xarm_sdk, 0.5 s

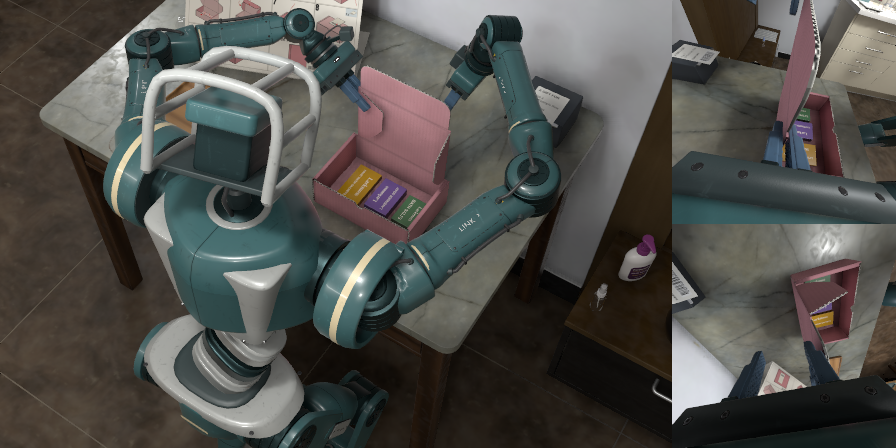R 565 -98 273, 2 32 -95, -100 5 0, 54. L 519 79 191, -4 -82 -57, -100 5 0, 6. Base. Camera -570 -594 1569, 48 33 -82, 55 -83 -1
right.set_servo_cartesian([565.2, -97.8, 272.5, 179.9, 18.7, -93.0])
right.set_gripper_position(420)
left.set_servo_cartesian([519.3, 79.1, 191.0, -179.8, -55.3, -93.1])
left.set_gripper_position(45)
base.move(0.0, 0.0, 0.0)

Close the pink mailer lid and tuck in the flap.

right.set_servo_cartesian([570.0, -7.4, 289.9, 180.3, 0.6, -93.3])
left.set_servo_cartesian([519.2, 79.0, 188.1, -180.0, -54.9, -92.8])
left.set_gripper_position(0)
